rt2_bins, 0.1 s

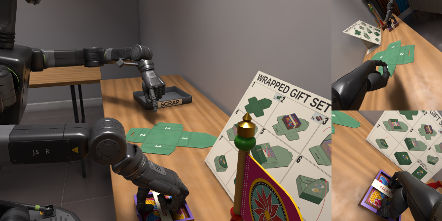R 448 -596 773, 0 0 -100, 100 -7 0, 22, tips 17 21 106, 17 73 107, 6 44 74, -10 40 66, -22 39 60. L 577 -43 819, 2 -9 -100, -15 98 -9, 0, tips 33 -78 95, 29 -110 122, 6 -40 64, -10 -38 58, -22 -37 55. Base. Camera 299 -1102 1211, 28 89 -35, 95 -31 -2

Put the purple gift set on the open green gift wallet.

0 128 128 128 128 128 128 236 128 130 128 128 127 128 128 128 128 128 128 128 128 128 128 128 128 128 128 128 128 255 128 128 128 128 128 128 128 128 128 128 128 128 128 128 128 128 128 128
